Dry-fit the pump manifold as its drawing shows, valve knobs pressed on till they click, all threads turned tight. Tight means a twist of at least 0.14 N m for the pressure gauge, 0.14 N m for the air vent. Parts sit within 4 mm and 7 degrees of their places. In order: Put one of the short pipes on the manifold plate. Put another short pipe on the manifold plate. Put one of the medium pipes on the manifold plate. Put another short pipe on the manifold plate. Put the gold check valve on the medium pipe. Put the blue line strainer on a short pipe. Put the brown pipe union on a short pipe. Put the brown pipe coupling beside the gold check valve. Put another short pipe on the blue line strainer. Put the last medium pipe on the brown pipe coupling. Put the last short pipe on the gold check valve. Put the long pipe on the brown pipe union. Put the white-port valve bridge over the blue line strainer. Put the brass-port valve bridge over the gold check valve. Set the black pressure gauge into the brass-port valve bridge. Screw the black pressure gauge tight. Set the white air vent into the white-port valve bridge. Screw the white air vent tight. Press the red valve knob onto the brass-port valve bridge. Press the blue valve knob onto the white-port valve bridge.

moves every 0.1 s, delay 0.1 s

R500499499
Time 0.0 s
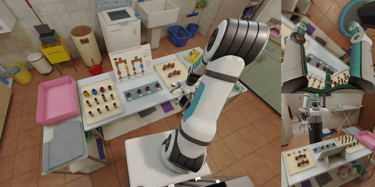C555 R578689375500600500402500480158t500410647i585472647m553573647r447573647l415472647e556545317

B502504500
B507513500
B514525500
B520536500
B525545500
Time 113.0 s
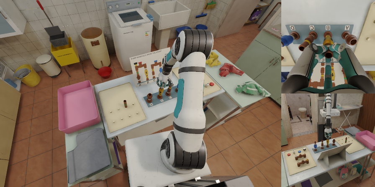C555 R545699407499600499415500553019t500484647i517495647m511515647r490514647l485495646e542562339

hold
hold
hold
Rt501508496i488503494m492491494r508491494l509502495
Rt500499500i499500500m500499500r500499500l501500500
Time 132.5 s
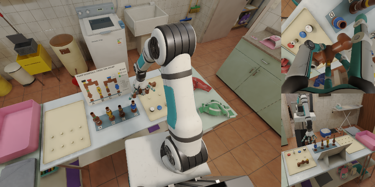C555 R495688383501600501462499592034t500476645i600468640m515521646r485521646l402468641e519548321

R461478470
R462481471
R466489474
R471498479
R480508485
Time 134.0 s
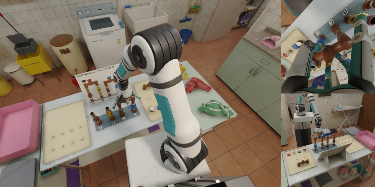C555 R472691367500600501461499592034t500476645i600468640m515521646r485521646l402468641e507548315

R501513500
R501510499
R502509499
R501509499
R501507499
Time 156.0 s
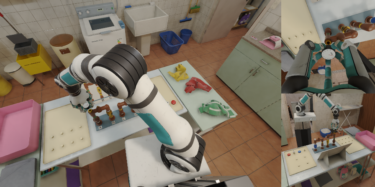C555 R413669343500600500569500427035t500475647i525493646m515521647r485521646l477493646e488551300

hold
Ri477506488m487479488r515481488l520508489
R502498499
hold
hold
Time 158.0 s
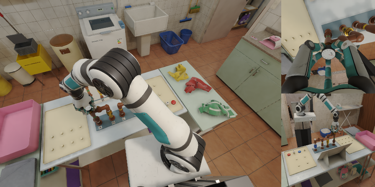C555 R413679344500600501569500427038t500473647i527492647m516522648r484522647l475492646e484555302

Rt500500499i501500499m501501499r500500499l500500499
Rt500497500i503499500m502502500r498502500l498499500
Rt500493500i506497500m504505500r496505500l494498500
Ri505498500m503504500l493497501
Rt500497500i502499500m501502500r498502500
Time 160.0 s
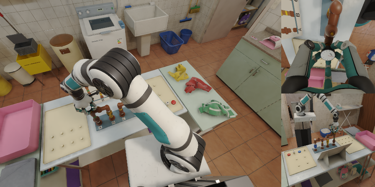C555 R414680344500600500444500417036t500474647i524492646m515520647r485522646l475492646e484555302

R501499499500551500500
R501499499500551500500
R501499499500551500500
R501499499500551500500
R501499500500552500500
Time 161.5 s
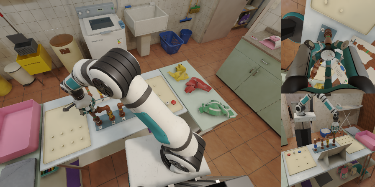C555 R413680344500600500535500594036t500474647i524492646m515520647r485522646l475492646e484556303

R502499499500552500500
R502499499500551500500
R502499499500551501500
R502499499500551501500
R502499499500551500500
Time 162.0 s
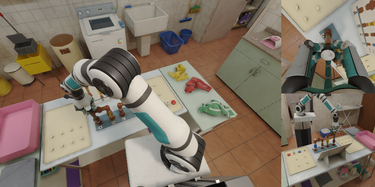C555 R414680344500600500597500525036t500474647i524492646m515520646r485522646l475492646e484555303

R501499499500551500500m490489494r507487494l514505494
R501499499500538500500
R502498499500518500500
hold
R501499499
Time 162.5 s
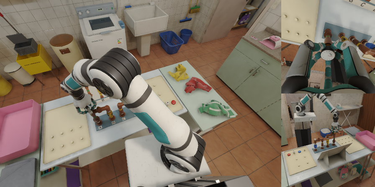C555 R414680344500600500596500471036t500474647i524492646m515520647r484522647l475492647e484555303

Ri488503495m491489494
Rt500505498i494501497m496495497r504494497l507502497
Rt500499500i500500501m500500501r500500501l500500501
R501499499500498500500i501500500m500501500r500501500l499500500
R502499499500495500500m500501500r499501500
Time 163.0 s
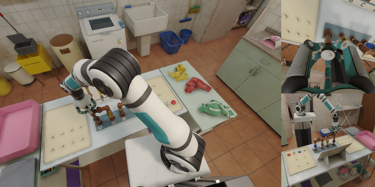C555 R413680344500600500596500472039t500472647i526492647m515521647r484523647l473491648e484556303

R502499499500481500500t500500499i501500499m500501499l499500499
R501499499500463500500t500499500m501501500r499501500
R501499499500452500500t500495500i505498500m504505500r497504500l495499500
R501499499500449500500i505498500m504505499l495498499
R501499499500448500500l497499500
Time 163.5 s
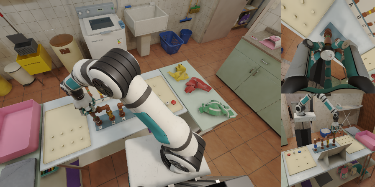C555 R414680344501600500592499538048t500468647i529491646m518525647r481526647l469490647e484556303

R501498499500448501500m501501500
R502498499500448501500r500500499
R502499500500448500500
R501500499500448500500
R501499499500448500500
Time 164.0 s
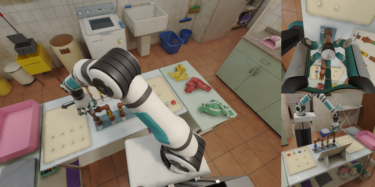C555 R413680344500600500520500598050t500467647i531490646m519527647r481527646l468490647e484556303

R501498499500448500500
R502499499500448500500
R502499499500448500500
R501499499500448500500
R501499499500448500500
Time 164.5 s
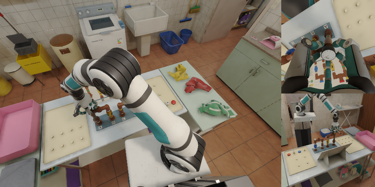C555 R413680344500600500429500571050t500467647i531490646m519527647r481527646l468490647e484556303

R501499499500448500500
R501498499501449500500
R501499499501449500500
R501499499500448500500
R502499499500448500500
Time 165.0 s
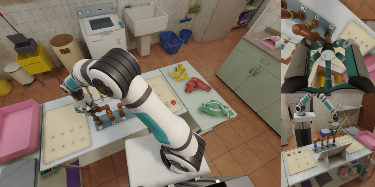C555 R413680344500600500402500482050t500467647i531490646m519527647r481527646l468490647e484556303

R502499500500448500500
R501499499500448500500
R501499499500448500500
R501498499500448500500
R501498499500448500500
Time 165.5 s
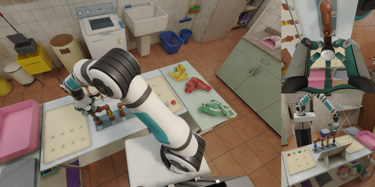C555 R413680344500600500452500412050t500467647i531490646m519527647r481527646l468490647e484556303

R501499499501448500500
R502499499501448500500
R502499499500448500500
R501499499500448500500
R501499499500455500500
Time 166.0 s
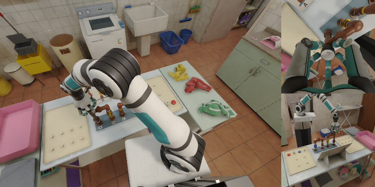C555 R413680344500600500554500416050t500467647i531490646m519527647r481527646l468490647e484556302

R501498499500474500500
hold
hold
Rt500501500m500499500l501500500
Rt500505500i497501500m497496500r502497500l505501500
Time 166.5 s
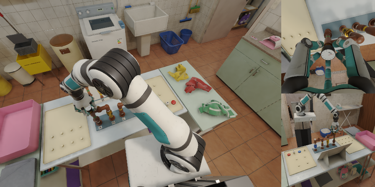C555 R413680344500600500572500431050t500467647i531490646m519527647r481527646l468490647e484556302

R502499499500501500500t500505500i496501500m497496500l505502500
R502499499500502500500t500506500m497496500r502497501l505502500
R501499499500505500500t500505500i496501501m497496500r503497501l505502500
R501499499500510500500t500503500i496501500m497496500r503496500l506502500
R501499499500526501500t500500499i495501500m500499499r504495499l506502499
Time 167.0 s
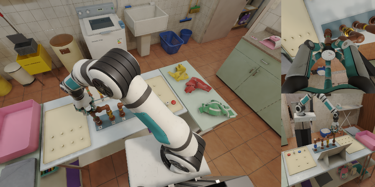C555 R413680344500600500568500427040t500473647i527491647m517522647r483523647l474492647e484556302

R502500499500542501500t500502499i499500500m498498499r501498499l502500499
R502500499500550500500t500507497i494502497m494494496r503495497l507502496
R502499499500552500500t500510496i489504494m491490494r506490495l512503494
R501499499500552500500t500512495i486505493m489487493r509487493l515504493
R501499499500552500500
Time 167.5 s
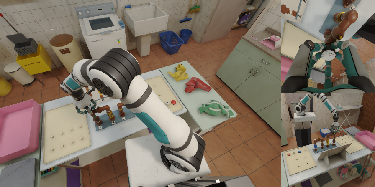C555 R413680344500600500493500400037t500474647i525492646m516522647r484522647l476492647e484555302

R501499499500552500500
R501499499500552500500
R501499499500551500500
R502499499500551500500
R502499499500552500500
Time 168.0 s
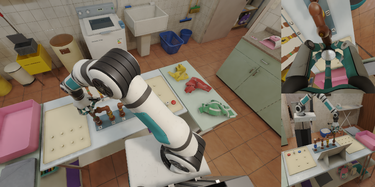C555 R413680344500600500414500450036t500475647i525492646m516521647r484521647l476492647e484556302

R501499500500552500500
R501499500500552500500
R501499499500552500500
R502498499500552500500
R502498499500552500500
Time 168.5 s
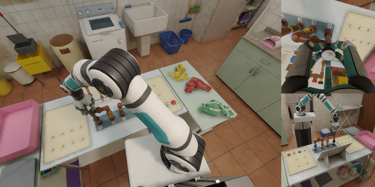C555 R413680344500600500415500552036t500475647i525492646m516521647r484521647l476492647e484556303

R501499499500552501500
R501499499500551501500
R502498499500551500500
R502499499500552500500
R501499499500552500500
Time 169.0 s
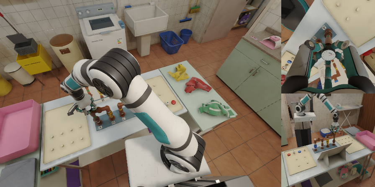C555 R413680344500600500495500600036t500475647i525492646m516521647r485521647l476492647e484556302

R501499499500552500500
R501499499500552500500i486503494r509489494l514505493
R501498499500552501500
R502498499500552501500
R502499499500552500500
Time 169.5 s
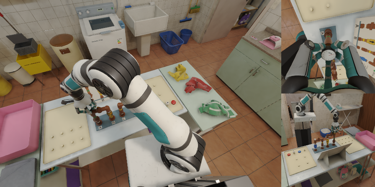C555 R413680344500600500580500560036t500475647i525492646m516521647r485522647l476493647e484556302

R501499499500551500500
R501499499500551501500
R501499499500552501500
R502499499500539500500
R502499499500517500500
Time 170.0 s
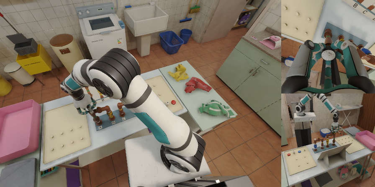C555 R413680344500600500597500475036t500475647i525492646m516521647r485522647l476493647e484556303

hold
hold
Rt500508497i490503496m492491496r506492496l510503496
Rt500502499i497501499m498497499r502498499l503501499
R501499499500497500500t500499500i501500500m500501500r500501500l499500500
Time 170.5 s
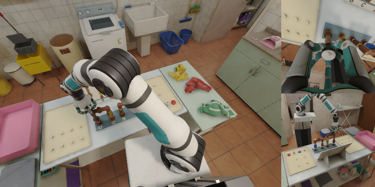C555 R413680344500600500596500472037t500474647i525492646m517521647r485522647l476493647e484556303

R501499499500491500500
R501499499500475500500t500499500m500501500r500501500
R501499500500458500500i501500500m501501500r500501500l499500500
R502499500500450500500t500497500i503499500m502502500r498503500l497499500
R502499499500448500500t500495499i506497499m503504499r497504499l493498499
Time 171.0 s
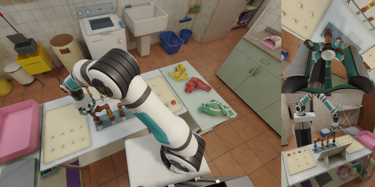C555 R413680344501600500596499527042t500471647i528491647m518524647r483524647l473492647e484556303

R501498499500448500500i504498499l495498499
R501498499500448500500t500497500i502499500m501502500r498502500
R501499499500448500500m500501500
R502499499500448500500
R502499499500448500500
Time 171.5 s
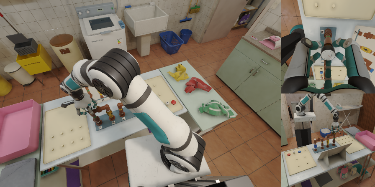C555 R413680344500600501531499595051t500467647i532490646m520527647r481527647l468490646e484556302

R501499500499448500500
R501499500499448500500
R501499499500449500500
R501498499500449500500
R502498499500448500500
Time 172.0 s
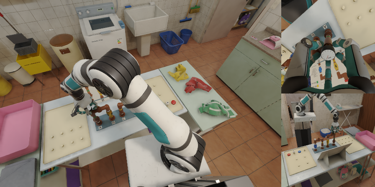C555 R413680344500600500439500579051t500467647i532490646m520527647r480527647l468490646e484556303

R502499499500448500500
R501499499500448500500
R501499499500448500500
R501499499500448500500
R501499499500448500500
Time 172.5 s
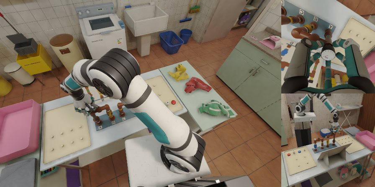C555 R413680344500600500400500503051t500467647i532490646m520527647r480527647l468490646e484556303

R501499499500448500500
R502499499500448500500
R502499499500449500500
R501498500500449500500
R501498500500448501500
